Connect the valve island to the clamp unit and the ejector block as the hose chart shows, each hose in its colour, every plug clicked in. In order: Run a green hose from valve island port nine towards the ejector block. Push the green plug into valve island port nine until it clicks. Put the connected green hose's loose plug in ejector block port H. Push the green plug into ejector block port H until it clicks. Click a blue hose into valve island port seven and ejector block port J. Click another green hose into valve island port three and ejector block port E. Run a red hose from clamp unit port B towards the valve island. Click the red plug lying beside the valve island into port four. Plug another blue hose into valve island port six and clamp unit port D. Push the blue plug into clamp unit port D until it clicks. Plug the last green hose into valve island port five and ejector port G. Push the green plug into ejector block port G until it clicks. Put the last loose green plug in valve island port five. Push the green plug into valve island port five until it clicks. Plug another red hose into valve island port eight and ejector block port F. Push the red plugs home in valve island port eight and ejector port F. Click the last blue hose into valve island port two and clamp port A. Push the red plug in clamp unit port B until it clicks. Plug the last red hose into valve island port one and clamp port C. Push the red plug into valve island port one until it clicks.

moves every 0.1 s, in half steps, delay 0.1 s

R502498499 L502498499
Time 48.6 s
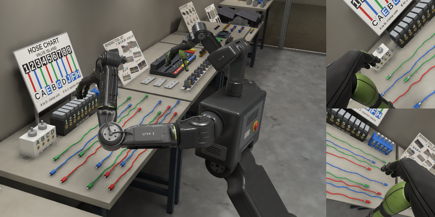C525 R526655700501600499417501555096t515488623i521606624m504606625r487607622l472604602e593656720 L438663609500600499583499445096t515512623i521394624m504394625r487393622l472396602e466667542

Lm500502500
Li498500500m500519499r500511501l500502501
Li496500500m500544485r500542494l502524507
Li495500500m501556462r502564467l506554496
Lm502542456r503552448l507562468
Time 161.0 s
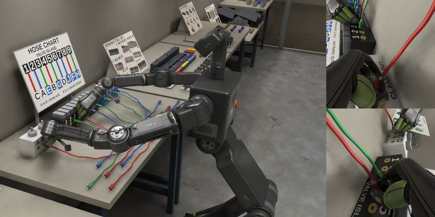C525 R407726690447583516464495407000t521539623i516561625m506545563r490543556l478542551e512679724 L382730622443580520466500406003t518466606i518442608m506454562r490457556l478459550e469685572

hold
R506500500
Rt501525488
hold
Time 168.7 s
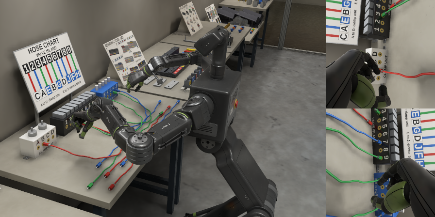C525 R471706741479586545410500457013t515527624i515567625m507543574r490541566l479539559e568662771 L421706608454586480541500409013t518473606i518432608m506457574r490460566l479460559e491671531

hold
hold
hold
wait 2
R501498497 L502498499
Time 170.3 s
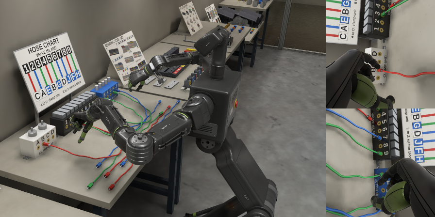C525 R472706742480586546409501459013t515527624i515567625m507543574r490541566l479539559e568662771 L421706607454586480541500409059t517503625i514401625m506457574r490460566l479460559e491671531

Lt498509498
hold
hold
L501498515501504502500t500487501i500512501
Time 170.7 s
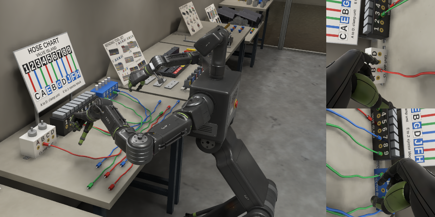C525 R472706742480586546409500459013t515527624i515567625m507543574r490541566l479539559e568662771 L421706607454586480541500409071t515512623i515395624m506457574r490460566l479460559e491671531

L500502528501508502500t500484501
L499504537501510502500t500485501i500513501
L497506544501512504500t500488500i500512500
L498506556502516506500t500486500i500513500
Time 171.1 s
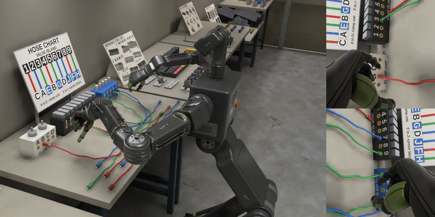C525 R472706742480586546409501459013t515527624i515567625m507543574r490541566l479539559e568662771 L420707615451586484534502406045t515495624i515411626m506457574r490460566l479460559e488673535

L498508567502520506500t500487500i500511500
L496508572502522506500t500489500i500512500
L495510577502522506500t500491500i500512500
L493510578502522506500t500492500i500510500e467510547
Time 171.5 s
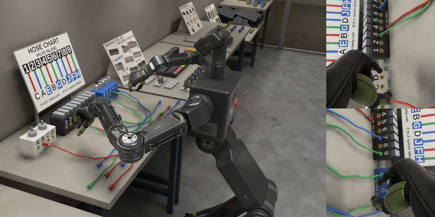C525 R472706742480586546409501459013t515527624i515567625m507543574r490541566l479539559e568662771 L418710630446584493519504402023t515480625i515427626m506457574r490460566l479460559e481677543

L494510579503524507500t500498500
L495510577503524507500t500497500
L496510579503524507500t500498499i500504499
L494510579503524507500t500490497i501511497m500500498r500499498l500500499
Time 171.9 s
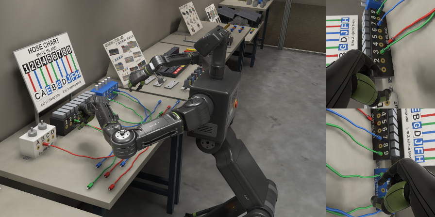C525 R472706742480586546409500459013t515527624i515567625m507543574r490541566l479539559e568662771 L416712648442581504501506400015t515476624i515433625m506457574r490460566l479460559e475680554

L493510578502522506500t500497499i500504499m500500499r500500499l500501500
L493510578502522506500t501491498i501508498m500500498r500500498l500500499
L493510578505524507500t500503502i499493502m500500501r500500501l500500501
L494510575503524507500l500500501
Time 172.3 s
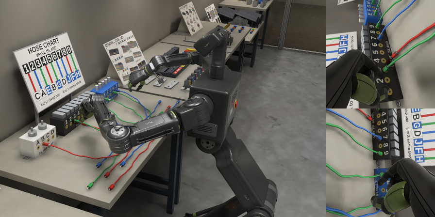C525 R472706742480586546409500459013t515527624i515567625m507543574r490541566l479539559e568662771 L414715666440579516484508402004t516468623i516440624m507457573r490460565l479461558e470683567

L494512575502522506500
L494510573502522506500
L496508568502520506500t500501500
L497506555502516506500
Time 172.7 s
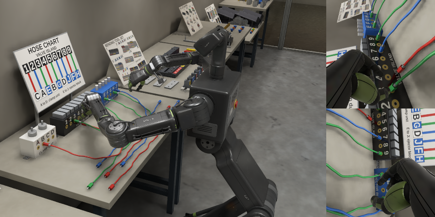C525 R472706742480586546409500459013t515527624i515567625m507543574r490541566l479539559e568662771 L413718682441576526468508406013t515473625i515433626m507457574r490460566l479461559e468685582

L497504542504514505500
L497504531503510503500
L499502526501508502500
L501500515
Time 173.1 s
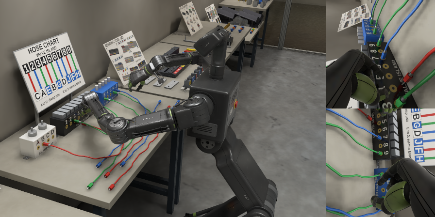C525 R472706742480586546409500459013t515527624i515567625m507543574r490541566l479539559e568662771 L412719690442575532460508409013t515473624i515433626m507457574r490460566l479461560e467686590

L500498504501502502500
L501498497
hold
hold
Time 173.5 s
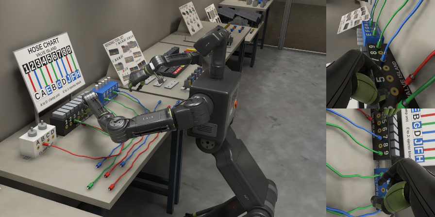C525 R472706742480586546409500459013t515527624i515567625m507543574r490541566l479539559e568662771 L412719691441574533459508409013t515473624i515433626m507457574r490460566l479461560e467686591

L501510497496500501500
L503524497493500503500t500499500i500501500
L503542497490500506500e502504510
L503550497488500507500t500498500i500502500e502506512
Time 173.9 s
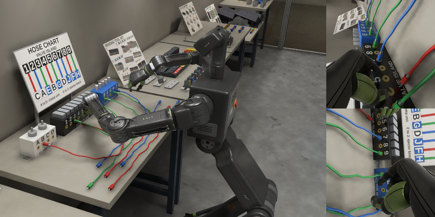C525 R472706742480586546409500459013t515527624i515567625m507543574r490541566l479539559e568662771 L412724691440574529459502409012t515473624i515433626m507457574r490460566l479461560e468687592

L503550497490502506500t500499500i500501500e503510514
L503544497493502503500
L503532497496500501500
L503522497
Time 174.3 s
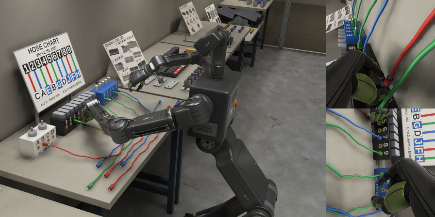C525 R472706742480586546409500459013t515527624i515567625m507543574r490541566l479539559e568662771 L412734690438574525458496409011t515472624i515434626m507457574r490460566l479461560e469689594

L501510497
L501502497
Lt500501500
Lt500495500i500506500
hold
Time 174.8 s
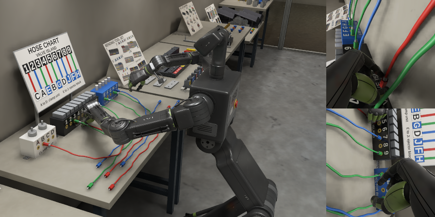C525 R472706742479586546409500459013t515527624i515567625m507543574r490541566l479539559e568662771 L412736690438574525458496409011t515472624i515434626m507457574r490460566l479461560e469690594

Li501506500
Lt500495500i501507500
Lt500496500i501507500
Lt500498500
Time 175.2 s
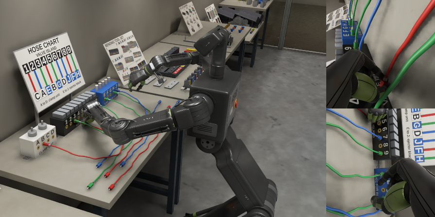C525 R472706742480586546409500459013t515527624i515567625m507543574r490541566l479539559e568662771 L412735691438574525458496409003t515466625i515440627m507457574r490460566l479461560e469690594

Lt501494498i502509497m500500499r500500499
Lt501487495i502515494m500500497r500500497l500500497
Lt502482493i504519492l501500497
Li503518493m500500497r500500497
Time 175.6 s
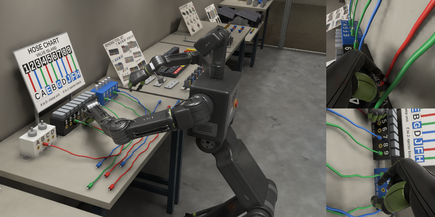C525 R472706742480586546409500459013t515527624i515567625m507543574r490541566l479539559e568662771 L412735691438574525458496409001t515466624i516442626m507457572r490460564l478461558e469690594

Lt501482494i503519493m500500497r500500497l501499497
Lm500500497
Lm500500497r500500497
Lt502480493i504521491m500500497r500500497l500500498
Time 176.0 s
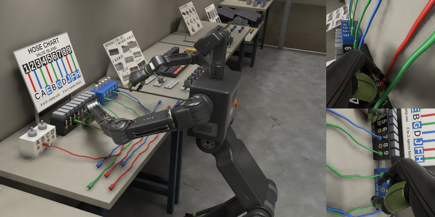C525 R472706742479586546409500459013t515527624i515567625m507543574r490541566l479539559e568662771 L412735690438574525458496409001t515465624i516442626m507457569r490460561l479460555e469690594

R494498496500496500500 L503496497t502478492i504522490m500500497l500500498
R487500494500490500500 L507490495t503478492m500500497r500499497l500500498
R477502491500482500500 L510484494i503522490m500500497l500499498
R471506492500476500500 L512478493t503481493i500519492m500499498
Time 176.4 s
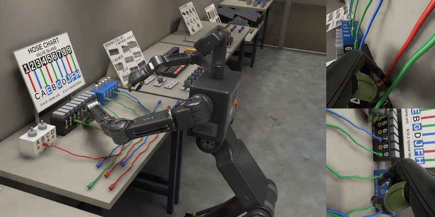C525 R470706742477587545411500454013t515527624i515567625m507543574r490541566l479539559e567662770 L413735690438574525458496409000t514465624i520443626m507456565r490459558l479460552e469690592

R464508490500472500500 L514470492t503487496i498513495m500499498r499499499
R459510488500468500500 L516468492t503490497i499511496l500499499
R456510487500466500500 L516468492i502511497m500499499r499499499
R455510489500466500500 L516468492t502489497r500498499
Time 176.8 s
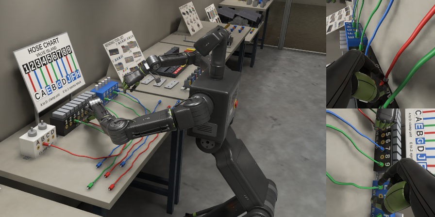C525 R461709739468587538423501436013t515527624i515567625m507543574r490541566l479539559e561663769 L416729689438574525458496409002t516466624i516442626m507455563r490458557l478458551e468687589

R455510489500464500500 L510464492502498499500
R455510489501464502500e458506486 L503464492503496497500
R455510489501466502500 L495470493504496494500
R458508490501466502500 L489478494506494493500
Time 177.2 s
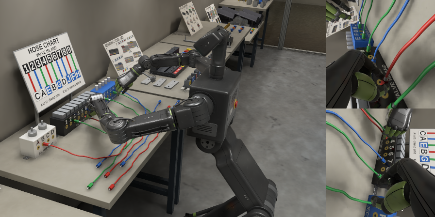C525 R451711737459587529442500418013t515527624i515567625m507543574r490541566l479539559e553665766 L417722688439575525460498408002t516466625i516442626m507455562r490457556l478458551e467685587

R462508491500470500500 L485484495506494493500
R467506491500474500500 L485490495507494495500
R477504491500480500500 L490492497
R485502493501486502500 L495494498502498499500
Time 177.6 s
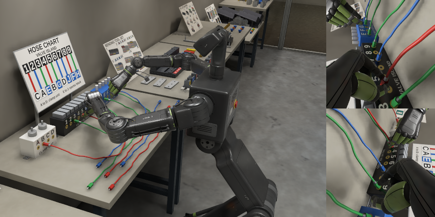C525 R442713735454587519460500408013t515527624i515567625m507543574r490541566l479539559e545669762 L414720687441576526464503407002t516466625i516442626m507455562r490457556l478458551e467685587

L499494498
hold
hold
hold
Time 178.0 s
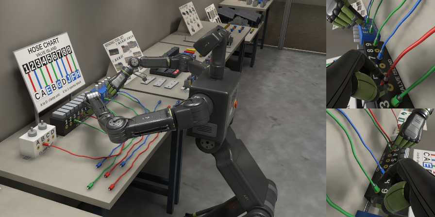C525 R441714735453586518464500407013t515527624i515567625m507543574r490541566l479539559e543669761 L413719687441576526464504407002t516466625i516442626m507455562r490457556l478458551e467684587

hold
L501498497
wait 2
L503498497
hold
L501504497503498501500t500489497
L498516501504496505500
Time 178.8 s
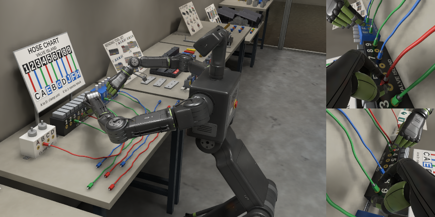C525 R441714735453586518464500407013t515527624i515567625m507543574r490541566l479539559e543669761 L413720687440576526465504407002t516466625i516442626m507455562r490457556l478458551e467685587

L496526501503494507500
L496530501502496506500
L496522501501498504500
L494508502
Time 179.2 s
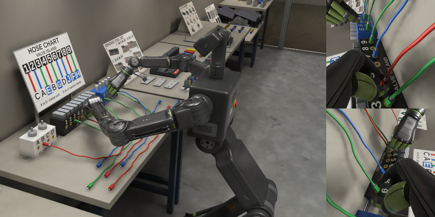C525 R441714735453586518464500407013t515527624i515567625m507543574r490541566l479539559e543669761 L412726687437573525467504406002t516466625i516442626m507455562r490457556l478458551e468688587

L493500503
L491498504
L492496501
L489494500t500488496i502513495
